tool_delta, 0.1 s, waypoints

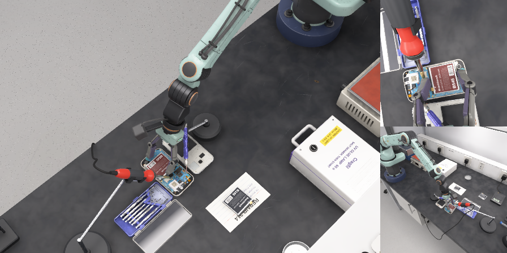R -72 1092 542, -26 92 -29, -74 0 67, 47. Camera 1125, -1 87 50, 100 1 0

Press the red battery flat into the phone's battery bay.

R503503498500494502475
